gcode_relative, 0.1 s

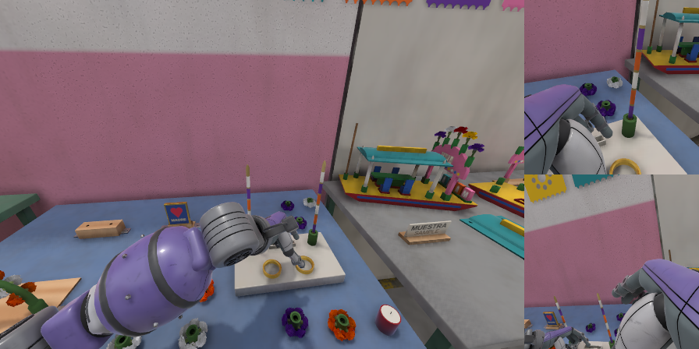R 311 -366 409, 17 76 -63, 98 -5 21, 96, tips 15 -12 123, 21 106 124, 4 106 125, -13 107 122. L 514 -122 112, -3 -58 -81, -99 12 -5, 39, tips 15 -10 124, 15 -84 126, 7 -43 74, -10 -40 66. Base. Head -6 26. Camera 212 -10 448, 90 -9 -43, -10 -99 0

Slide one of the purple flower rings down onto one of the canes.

T2 G91 G1 X-19.7 Y7.4 Z-11.0 A1.2 B0.2 C-3.8 S39.3
